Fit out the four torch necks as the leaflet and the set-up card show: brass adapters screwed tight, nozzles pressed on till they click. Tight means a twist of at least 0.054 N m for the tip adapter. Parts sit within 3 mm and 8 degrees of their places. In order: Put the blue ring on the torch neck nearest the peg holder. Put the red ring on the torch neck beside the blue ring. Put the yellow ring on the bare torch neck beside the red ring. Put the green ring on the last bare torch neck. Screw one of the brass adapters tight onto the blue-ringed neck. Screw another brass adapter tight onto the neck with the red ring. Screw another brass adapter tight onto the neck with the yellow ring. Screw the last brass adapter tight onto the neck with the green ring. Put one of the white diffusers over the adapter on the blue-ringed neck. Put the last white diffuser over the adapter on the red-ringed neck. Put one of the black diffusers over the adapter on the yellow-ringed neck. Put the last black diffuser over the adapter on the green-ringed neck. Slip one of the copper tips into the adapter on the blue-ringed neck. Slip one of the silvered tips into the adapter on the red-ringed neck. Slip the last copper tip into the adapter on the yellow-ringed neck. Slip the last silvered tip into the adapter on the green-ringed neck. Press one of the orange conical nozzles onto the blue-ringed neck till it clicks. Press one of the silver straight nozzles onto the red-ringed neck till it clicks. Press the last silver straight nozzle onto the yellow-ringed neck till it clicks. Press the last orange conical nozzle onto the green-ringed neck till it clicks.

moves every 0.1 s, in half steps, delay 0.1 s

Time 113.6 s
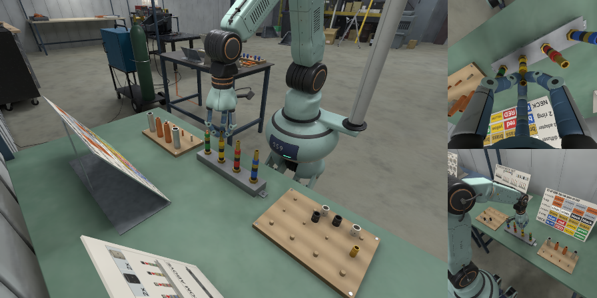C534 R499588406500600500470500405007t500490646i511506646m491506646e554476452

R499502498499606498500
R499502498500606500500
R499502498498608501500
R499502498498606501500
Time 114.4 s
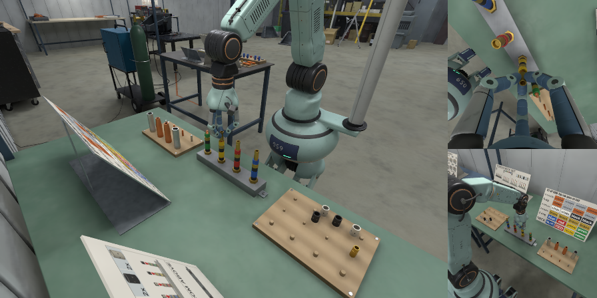C534 R500588406500600500406500534007t500489646i511506646m490505646e554476452

R497502500500606500500
R496502501500606500500
R496502501500606500500
R498502501500608500500
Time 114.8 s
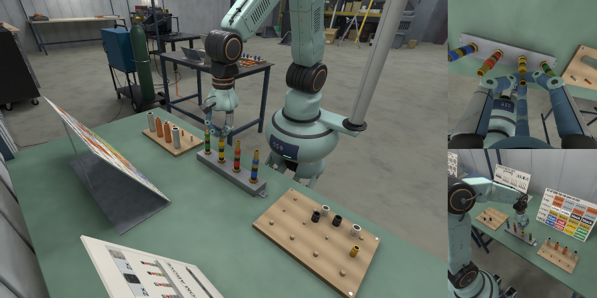C534 R500588405500600500459500591007t500489646i511505646m490505646e554476452

R498502501498606501500
R498502501498604501500
R498502501500594500500t500508496i489496494m511495494
R498502501500556500500t500502499i497499499m503499499
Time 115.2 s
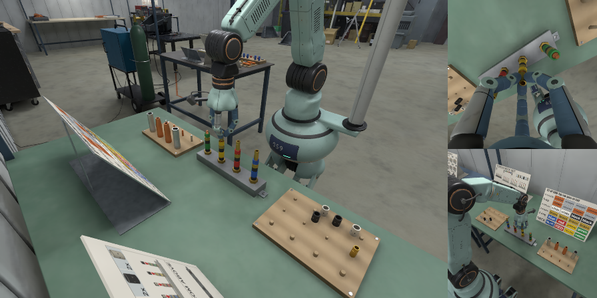C534 R500588405500600500539500592007t500489646i511505646m490505646e554476452

R498502501500510500500t500498500i501501500m499501500
R500502503500450500500t500496500i503501500m497501500
R498502501500406500500t500495500i504502500m496502500
R498502501501390502500
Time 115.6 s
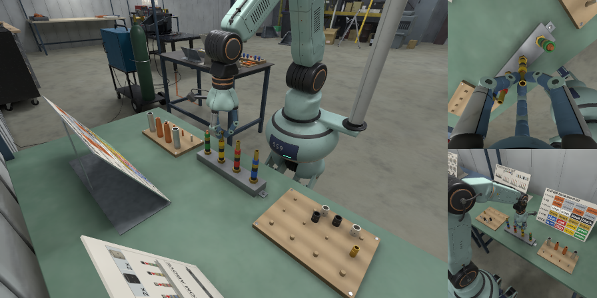C534 R499588405500600500546500589011t500487646i512507646m488506646e554476452

R500500500501390502500i501501500
R500500500502392499500t500498500i501501500m499501500
R500500500502392499500m499501500
R500500500500392500500m499501500
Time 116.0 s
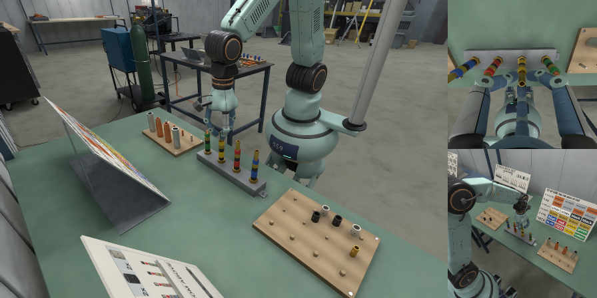C534 R499588406500600500465500594018t500483646i515508646m485508646e554476451

R500500500500388500500m499501500
R500500500501390502500
R500500500501390502500m500501500
R500500500500388500500
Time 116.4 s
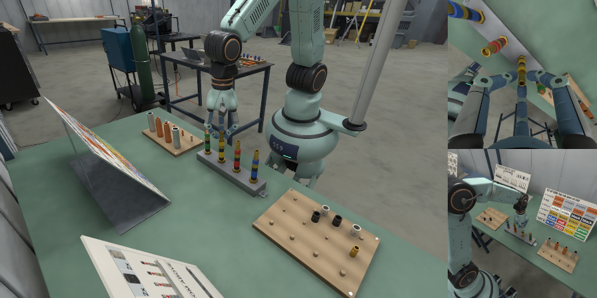C534 R499588406500600500408500538020t500482646i515508646m484509646e554476452

R500500500500392500500
R500500500500390500500
R500500500502388499500
R500500500503392500500
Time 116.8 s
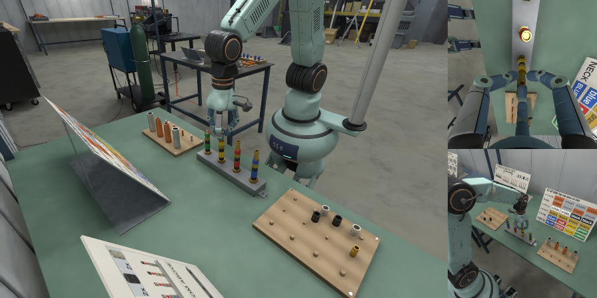C534 R499588405500600500410500456020t500482646i515509646m484509646e554476452

R500500500501392502500
R500500500500392500500
R500500500500390500500
R500500500500390500500
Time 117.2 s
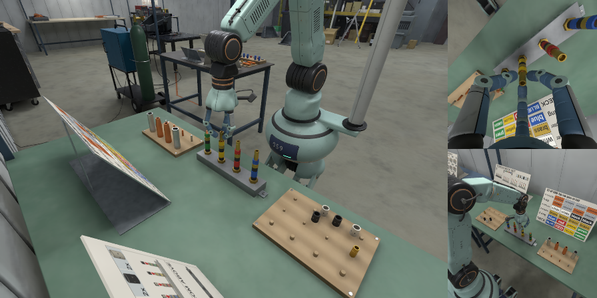C534 R499588406500600500472500404020t500482646i515509646m484509646e554476452

R500500500501392502500
R500500500501392502500
R500500500502392499500
R500500500502392499500
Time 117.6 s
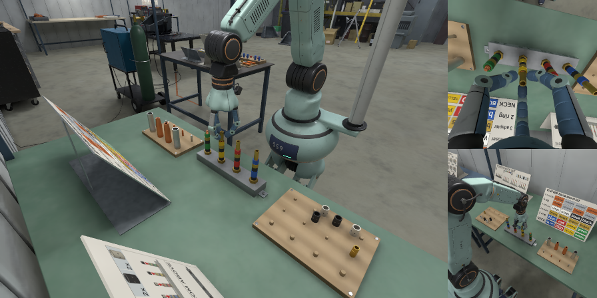C534 R499588405500600500553500415020t500482646i515509646m484509646e554476452

R500500500501390502500
R500500500500388503500
R500500500500390500500t500504500i497498500m504498500
R500500500500390500500
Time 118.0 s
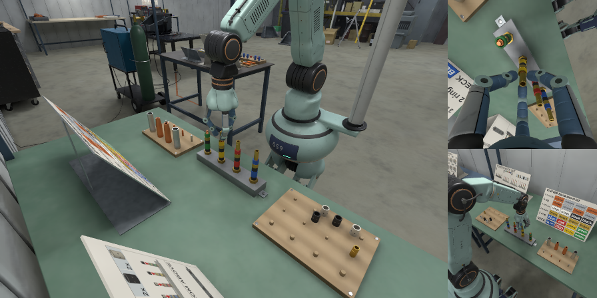C534 R499588406500600500598500482020t500482646i515509646m484509646e554476452

R500500500500404500500t500504500m504497500
R500500500501446502500t500504501i497498501m504497500
Rt500504501i497499501m504497500
R500500500500498500500t500504500i496498500m500500499
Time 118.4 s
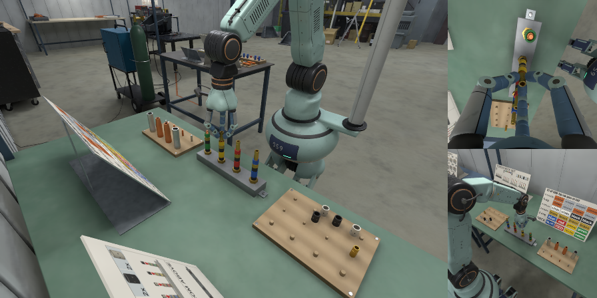C534 R499588405500600500589500545012t500487646i512507646m488507647e554476451

Rt500502499i498499499m503499499
Rt500506496i492496495m509495495
R500500500500514500500t500510495i488493493m514492493
R500500500500556500500t500510495
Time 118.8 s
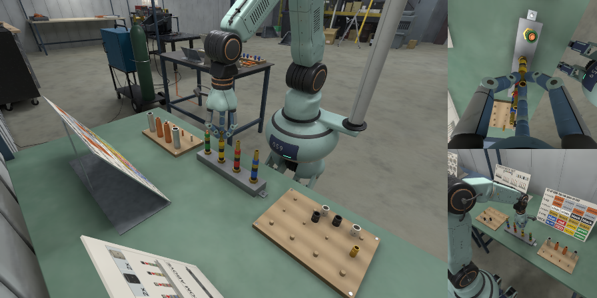C534 R499588405500600500589500546009t500488647i511506647m488507647e554476451

R500500500500592500500
R500500500499608498500t500510495i487494493m513492492
R500500500499608498500t500511494i485493491m514491491
R500500500500608500500t500513493i483493490m516490490
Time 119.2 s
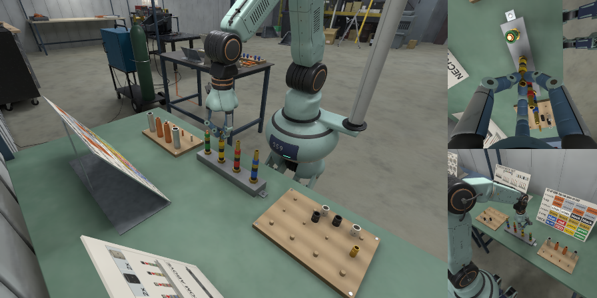C534 R499588405500600500599500488007t500489646i511505646m490506647e554476451

R500500500500610500500m516489490
R500500500500610500500
R500500500500608500500m515489490
R500500500500608500500
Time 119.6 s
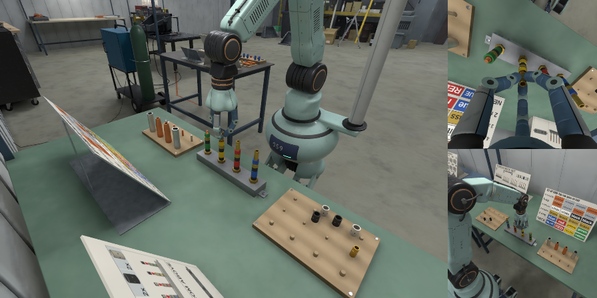C534 R499588406500600500558500419007t500489646i511505646m490506647e554476451

R500500500497610500500
R499500498497608500500
R499500498500610500500
R499500498500612500500
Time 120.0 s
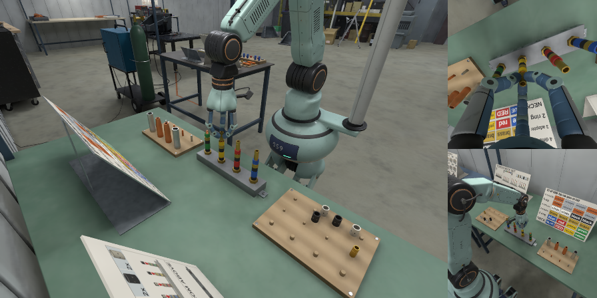C534 R499588406500600500480500402007t500489646i511505646m490506646e554476452

R497500500499608498500
R497500500499608498500
R497500500500610500500
R497500500498610501500i482494490
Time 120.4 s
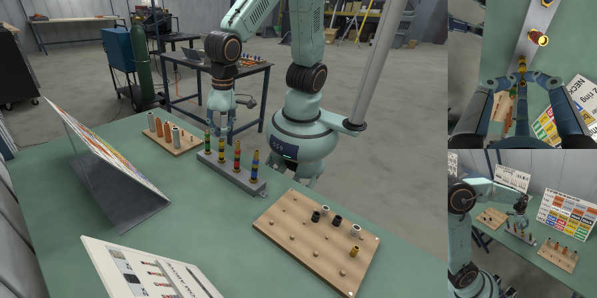C534 R500588406500600500414500449007t500489646i511505646m490506646e554476451

R497500500498608501500
R497500500500610500500
R497500500499608498500
R498500501498610501500
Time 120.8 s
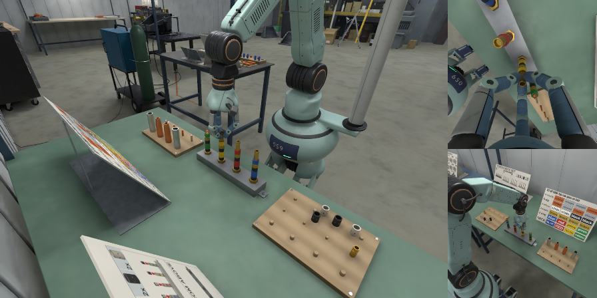C534 R500588405500600500404500529007t500489646i510505646m490505646e554476451

R498500501500608500500
R498500501500608500500
R498500501500608500500
R498500501498610501500
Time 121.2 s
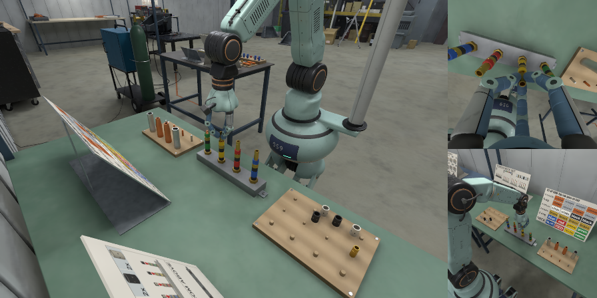C534 R499588405500600500457500590007t500489646i510505646m490505647e554476451

R498500501498608501500
R498500501499610498500
R498500501499594498500t500509496i489496494m511493494
R498500501500558500500t500502499i497499499m503498499
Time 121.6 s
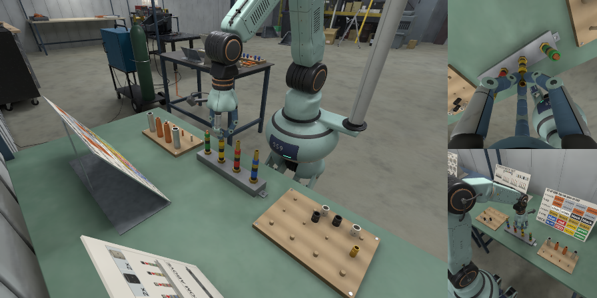C534 R499588405500600500538500593007t500489646i510505646m489505647e554476451

R500500500501508502500t500498500i501501500m499501500
R500500500501450502500t500496500i503502500m497502500
R500500500500408500500t500494500i505503500m495503500
R500500500502394499500t500494500i506503500m496503499
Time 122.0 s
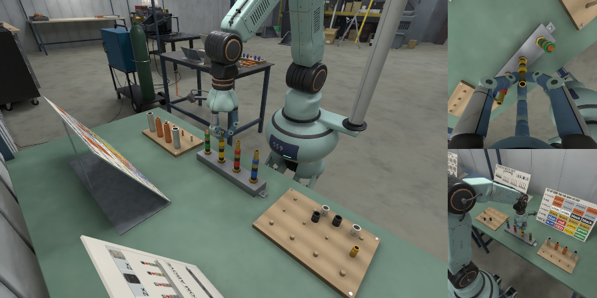C534 R499588405499600500545500589011t500487647i511507647m487506647e554476451

R500500500501390502500t500496500i504502500
R500500500500392500500m499501500
R501500502500390500500
R500500500500392500500
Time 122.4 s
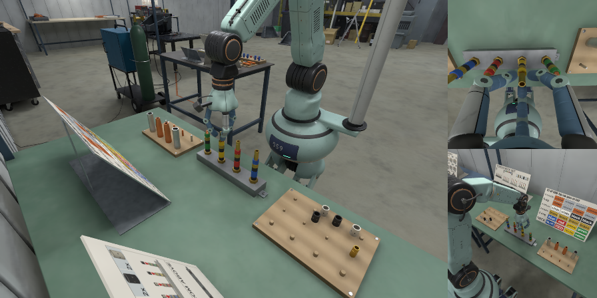C534 R499588405500600500465500594021t500481647i516509646m484509646e554476451

R500500500501392502500
R500500500501390502500
R500500500502390499500
R498500501502390499500
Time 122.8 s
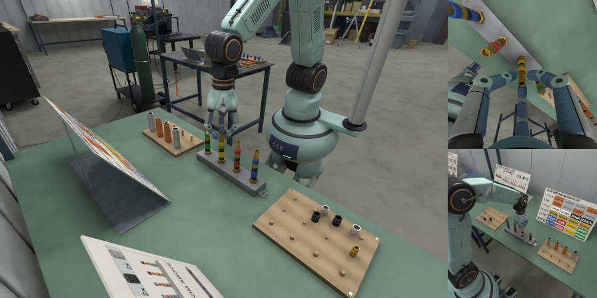C534 R499588405499600500407500538022t500481647i516509646m483509647e554476452

R498500501500390500500
R500500500500392500500
R502500499501390502500
R500500500501388502500
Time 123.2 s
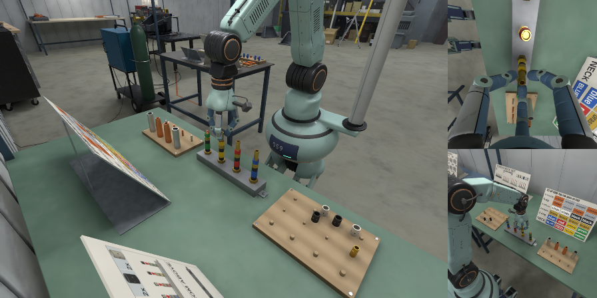C534 R499588406500600500410500457022t500481647i516509646m483509647e554476452

R500500500500392500500
R500500500502392499500
R500500500501392502500
R500500500501392502500
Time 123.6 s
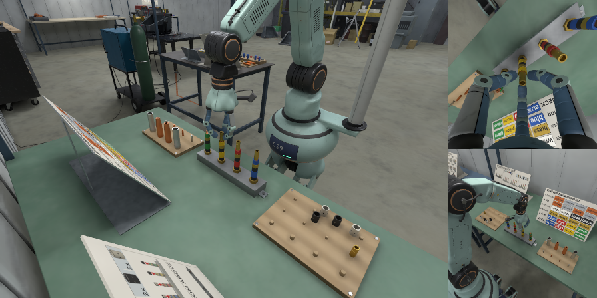C534 R499588406500600500472500404022t500481647i516509646m483509647e554476451

R500500500500390500500
R500500500502388499500
R500500500501390502500
R500500500501390502500
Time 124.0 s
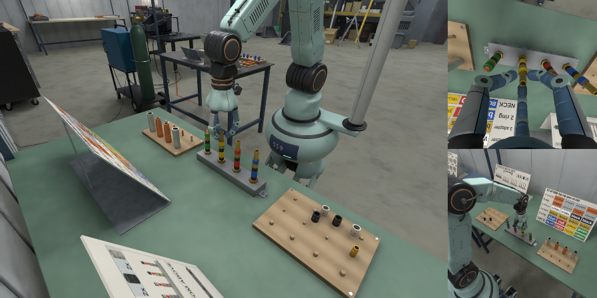C534 R499588406501600500553500415022t500481647i516509646m483509647e554476451

R500500500500390500500
R500500500500392500500
R500500500501392502500t500505500i496498500m505497500
R500500500501390502500
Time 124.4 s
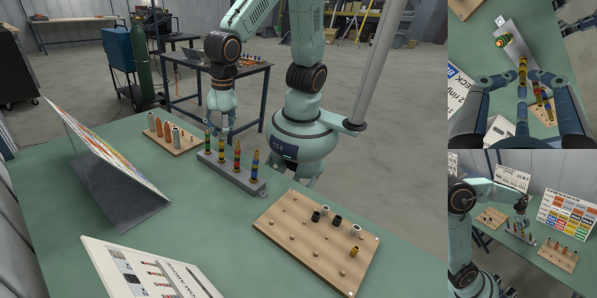C534 R499588406500600500598500481022t500481647i516509646m483509647e554476451

R500500500500404500500t500505500m505497499
R500500500500444500500t500505500i496498500m506497499
Rt500505500i496498500m503499500
Rt500505500i496498500m501500500
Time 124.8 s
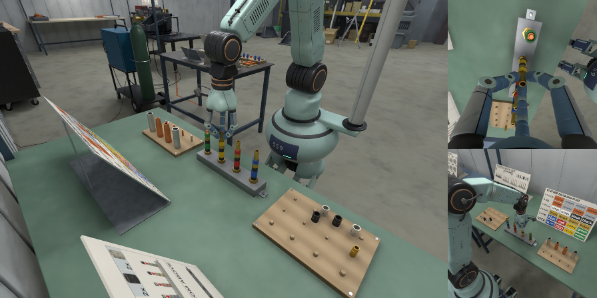C534 R499588405500600500589500545012t500487647i513507646m488507647e554476451

Rt500502499i498499499m503499498
R500502500500514500500t500506497i493496496m509495495
R500502500500556500500t500509494i489494493m514492492
R500500500500592500500i489494493
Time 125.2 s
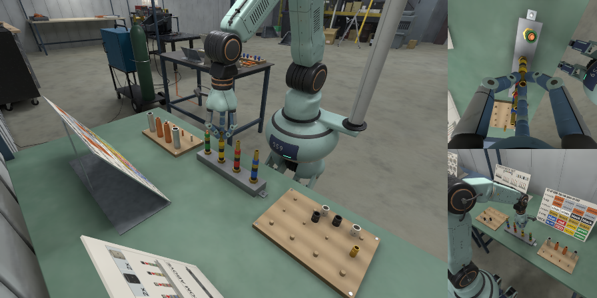C534 R499588405500600500591500542009t500489647i511506647m488507647e554476451

R500500500499608498500t500510495i488494493m514492492
R500500500499608498500t500511495i486493492m515491491
R500498500500610500500t500512494i484493491m517490490
R500498500500610500500m517490489
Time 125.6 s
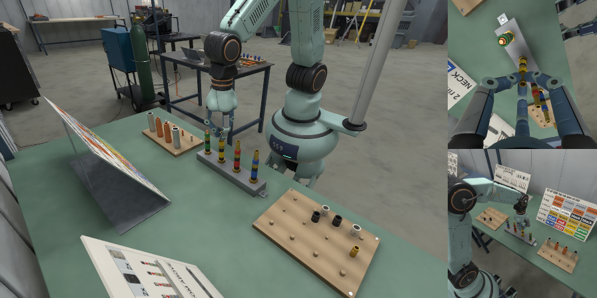C534 R499588406500600500595500469007t500490646i511505646m489506647e554476451

R500500500500610500500i484493490
R500500500499610498500
R500498500499608498500
R499498498500610500500
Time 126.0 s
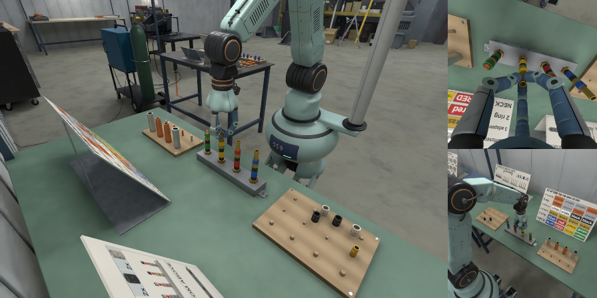C534 R499588406500600500541500409007t500490646i511505646m490506646e554476451

R499500498500610500500
R499498498498610501500
R499498498498608501500
R499500498499610498500
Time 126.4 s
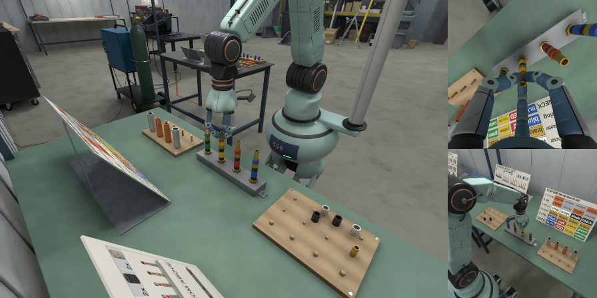C534 R499588406500600500460500408007t500489646i511505646m490506646e554476451

R497498500499610498500
R497498500500610500500
R497498500498610501500t500513493i483495491m516490490
R497498500498608501500
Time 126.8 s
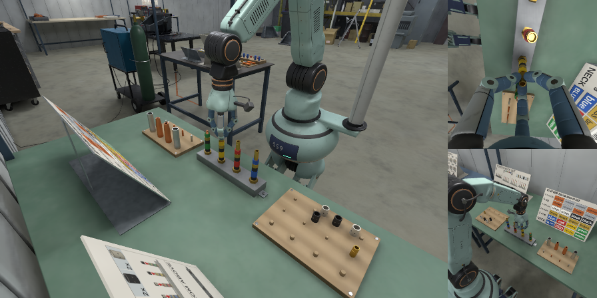C534 R500589406500600500405500468007t500489647i511505646m490505646e554476451

R497498500500610500500
R497498500500610500500
R498498501498608501500
R498498501498610501500
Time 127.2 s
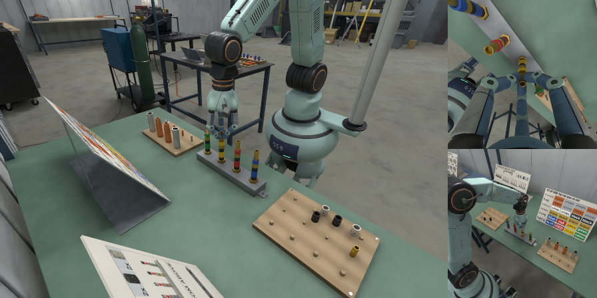C534 R500589405500600500413500548007t500489647i510506646m489505647e554476451

R498498501499610498500
R498500501499610498500
R498500501500608500500
R498498501500610500500
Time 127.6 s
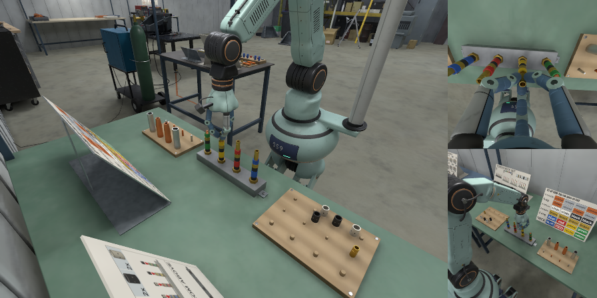C534 R499589405500600500477500597007t500489646i510506646m489505647e554476451

R500498503500610500500
R500498503500596500500t500508496i490496495m512494494
R501498502500558500500t500502499i498499499m503499499
R500498500500508500500t500498500i501501500m499501500
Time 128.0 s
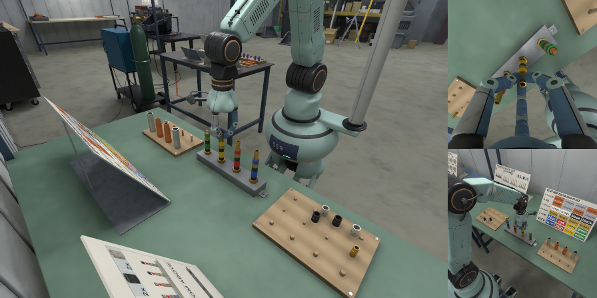C534 R499589405500600500553500585007t500489646i510506646m489505647e554476451

R500500500500450500500t500496500i503502500m497502500
R500500500501408502500t500494499i505503499m495503499
R500500500501394502500t500494500i506503500m496503499
R500500500500390500500t500496500i503502500
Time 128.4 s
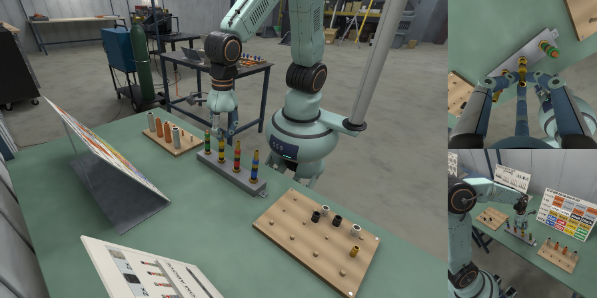C534 R499589405500600500528500596014t500485646i512508646m486507647e554476451

R501500502500390500500i501501501m499502500
R500500500501388502500i500500501
R500500500501390502500
R500500500502392499500
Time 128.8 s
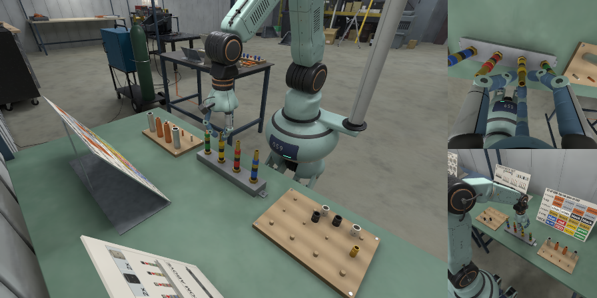C534 R499588405499600500446500584021t500481646i516510646m483509646e554476452

R498500501502390499500
R498500501500392500500
R500500500500390500500
R500500500501392502500
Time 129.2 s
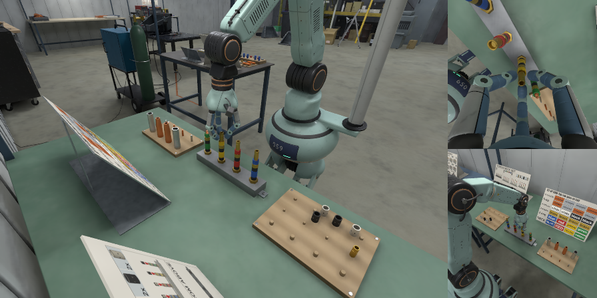C534 R499588406500600500401500517021t500481646i516510647m484509646e554476451

R500500500501392502500
R500500500500392500500
R500500500502392499500
R500500500503392500500
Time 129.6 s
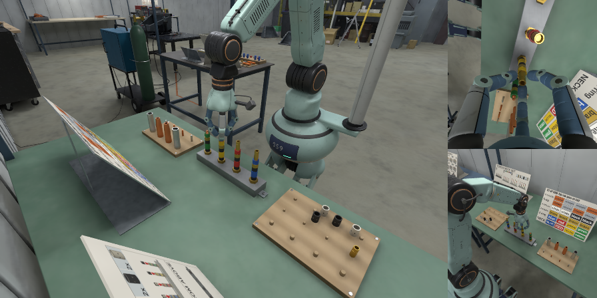C534 R499588406500600499421500438021t500481646i516510647m484509646e554476452

R502500499501390502500
R500500500500390500500
R500500500500390500500
R500500500500390500500
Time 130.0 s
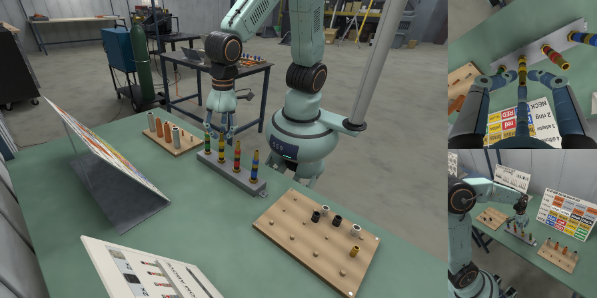C534 R499588406500600500492500400021t500481646i516510647m484509646e554476451

R500500500501390502500
R500500500501392502500
R500500500503392500500
R500500500503390500500
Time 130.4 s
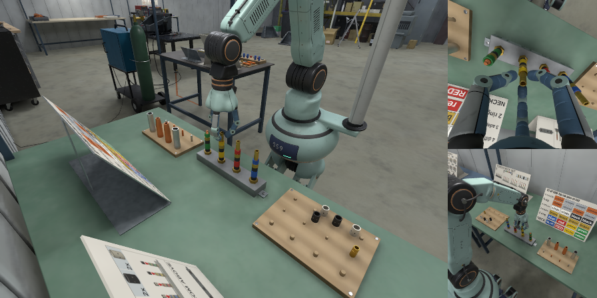C534 R499588406500600500569500427021t500481646i516510647m484509646e554476451

R500500500500390500500
R500500500500388500500t500505500i495497500m504498500
R500500500500392500500
R500500500500404500500t500505500m504498500
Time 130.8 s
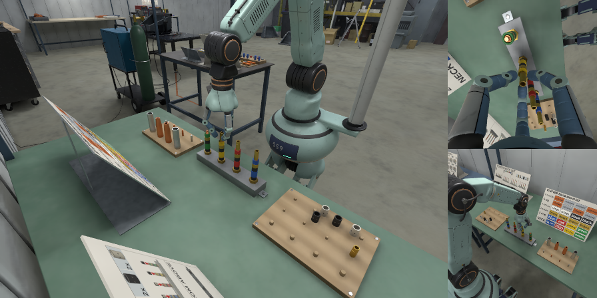C534 R499588406500600500600500503020t500482647i515509647m484509647e554476451

R500500500500448500500t500505500i495497500m504497500
R500500500500484500500t500505500i495497500m504497500
Rt500503500i499499499m504497500
Rt500503498i494496496m505497497
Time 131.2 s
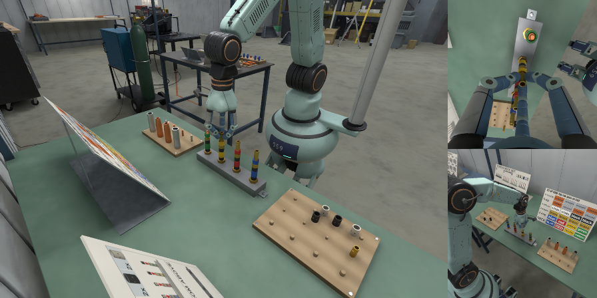C534 R499588406500600500589500546010t500488647i511507648m488507647e554476451

R500502500500514500500t500509495i487492492m512494493
R500502500500554500500t500513492i482489488m517491488
R500500500500588500500i483490489m515491490
R500500500500604500500t500513493i482490488m516489489
